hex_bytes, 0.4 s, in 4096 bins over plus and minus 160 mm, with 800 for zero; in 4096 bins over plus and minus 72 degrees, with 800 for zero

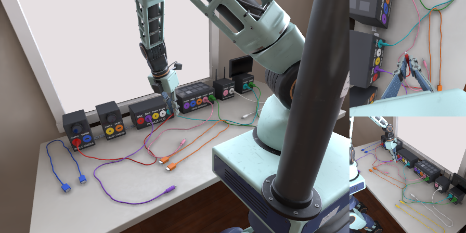R -43 403 753, 16 96 21, 81 0 -58, 10. Base. Camera 1303, -5 50 87, 100 10 0

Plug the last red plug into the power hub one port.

63953A7D98EA7F84B0FFF800800800
